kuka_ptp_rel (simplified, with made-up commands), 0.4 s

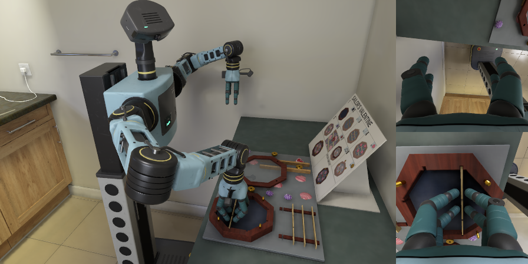R joints 100 63 -117 129 -98 73 71, 362 -216 38, 0 0 -100, -99 10 0, 8, tips 19 -12 131, 19 13 131, -19 12 131, -19 -12 131. L joints 117 95 -94 130 -77 109 -53, 319 360 221, 0 0 -100, 0 -100 0, 112, tips 19 66 131, 19 -66 131, -19 -66 131, -19 66 131. Torso joints 690. Base. Camera 403 -894 662, -18 88 -44, 98 18 -4

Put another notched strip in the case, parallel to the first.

R: PTP_REL {A1 0.79, A2 0.31, A3 0.63, A4 0.25, A5 1.05, A6 0.89, A7 -0.31}
R: GRIP(12.3)
